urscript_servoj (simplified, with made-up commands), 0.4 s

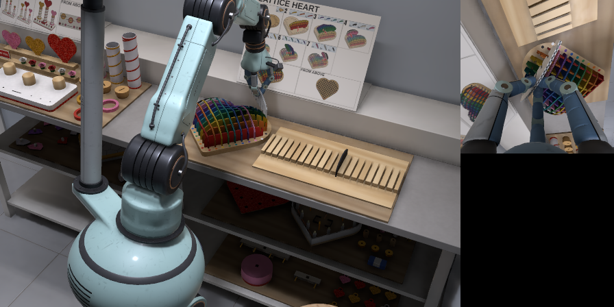R joints -28 29 84 -11 56 -124, 494 249 946, 7 -4 -100, -92 38 -8, 1, tips 0 -10 146, 7 5 145, -5 5 146. Torso joints 231. Base. Camera -546 -914 1906, 49 62 -61, 78 -62 0
servoj([-0.4940, 0.5084, 1.4692, -0.1840, 0.9770, -2.1649])
rq_move(253)
set_thumb([0.000, -0.010, 0.146])
set_index([0.007, 0.005, 0.145])
set_middle([-0.005, 0.005, 0.146])
set_torso([0.231])
set_base([0.000, 0.000, 0.0000])

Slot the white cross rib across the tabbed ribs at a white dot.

servoj([-0.5203, 0.5395, 1.4777, -0.1875, 0.9323, -2.1768])
rq_move(255)
set_thumb([0.000, 0.001, 0.141])
set_index([-0.005, -0.003, 0.137])
set_middle([0.007, -0.004, 0.137])
